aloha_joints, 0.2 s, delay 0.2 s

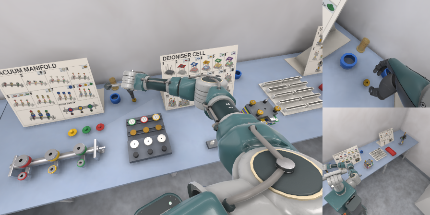R joints 58 29 -77 72 29 -61 69, 675 -134 76, 0 -1 -100, 97 -24 1, 42, tips 15 18 124, 24 75 125, 6 75 125, -10 41 66, -21 39 59. Torso joints 802. Base. Head -27 55. Camera 119 -36 713, 51 -26 -82, -45 -89 0
[1.020, 0.512, -1.352, 1.257, 0.509, -1.064, 1.208, 0.44, 0.015, 0.018, 0.124, 0.024, 0.075, 0.125, 0.006, 0.075, 0.125, -0.010, 0.041, 0.066, -0.021, 0.039, 0.059, 0.802, 0.000, 0.000, 0.000, -0.468, 0.961]

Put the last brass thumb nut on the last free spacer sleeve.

[0.979, 0.479, -1.355, 1.181, 0.470, -1.001, 1.220, 0.44, 0.015, 0.018, 0.124, 0.024, 0.075, 0.125, 0.006, 0.075, 0.125, -0.010, 0.041, 0.066, -0.021, 0.039, 0.059, 0.802, 0.000, 0.000, 0.000, -0.467, 0.960]
